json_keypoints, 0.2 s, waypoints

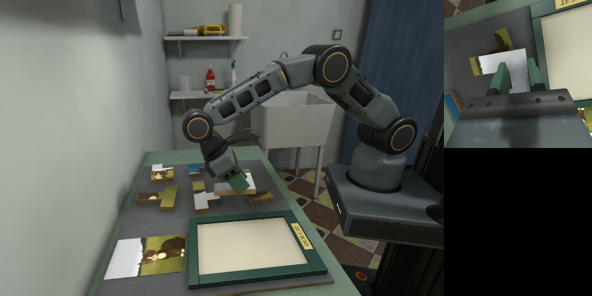R 464 225 91, -54 -14 -83, -26 97 0, 34. Camera 398 766 417, 19 -90 -39, -98 -20 -1
{"arm": {"points": [528.7, 242.0, 190.4, 470.9, 198.6, 90.9, 456.7, 250.9, 91.0]}}

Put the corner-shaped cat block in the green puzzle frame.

{"arm": {"points": [533.6, 248.4, 190.3, 467.7, 232.5, 90.8, 465.9, 252.8, 90.9]}}
